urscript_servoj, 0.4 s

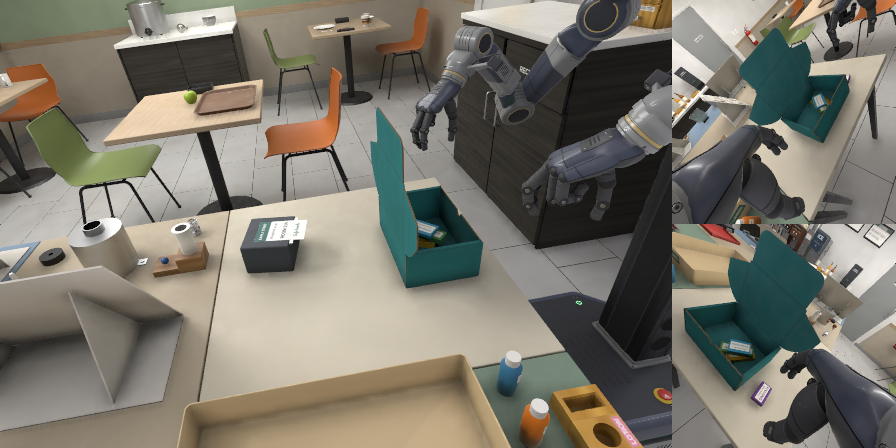R joints 52 39 -54 114 42 -91 9, 477 -187 960, 1 11 -99, 95 31 4, 71, tips 15 4 124, 24 90 126, 6 90 125, -10 41 66, -22 39 59. L joints 73 67 -71 120 72 -80 9, 423 220 1000, 0 0 -100, -87 50 0, 70, tips 15 -4 125, 24 -89 126, 6 -89 125, -10 -40 66, -21 -40 59. Torso joints 571. Base. Camera 815 682 1363, -6 -82 -57, -98 15 -11
servoj([0.9129, 0.6877, -0.9372, 1.9855, 0.7403, -1.5870, 0.1600]) # right
rq_move(66) # right
set_thumb([0.015, 0.004, 0.124]) # right
set_index([0.024, 0.090, 0.126]) # right
set_middle([0.006, 0.090, 0.125]) # right
set_ring([-0.010, 0.041, 0.066]) # right
set_little([-0.022, 0.039, 0.059]) # right
servoj([1.2794, 1.1670, -1.2452, 2.1030, 1.2496, -1.4019, 0.1655]) # left
rq_move(69) # left
set_thumb([0.015, -0.004, 0.125]) # left
set_index([0.024, -0.089, 0.126]) # left
set_middle([0.006, -0.089, 0.125]) # left
set_ring([-0.010, -0.040, 0.066]) # left
set_little([-0.021, -0.040, 0.059]) # left
set_torso([0.571])
set_base([0.000, 0.000, 0.0000])

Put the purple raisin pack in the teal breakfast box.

servoj([0.8223, 0.6456, -0.9606, 1.7548, 0.6472, -1.3688, 0.2095]) # right
rq_move(65) # right
servoj([1.2792, 1.1682, -1.2434, 2.1035, 1.2514, -1.4028, 0.1662]) # left
set_index([0.024, -0.090, 0.126]) # left
set_base([0.000, 0.000, -0.0001])
